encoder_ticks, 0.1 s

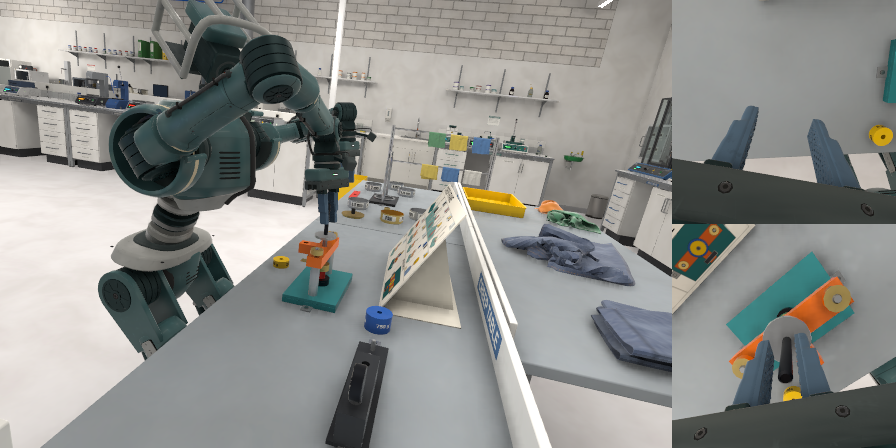R joints 124 12 -109 111 -70 73 117, 366 -6 192, 16 -7 -99, -44 -90 0, 22. L joints 133 84 -110 129 -77 97 31, 336 329 234, 17 -5 -99, -25 -97 0, 48. Torso joints 351. Base. Camera 571 -902 448, -19 94 -28, 97 23 11
3462,2185,805,3316,1247,2883,3380,22,3561,3007,800,3521,1173,3147,2403,48,351,0,0,2048

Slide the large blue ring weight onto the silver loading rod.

3462,2185,804,3316,1247,2883,3380,22,3561,3007,800,3521,1173,3147,2403,48,351,0,0,2048
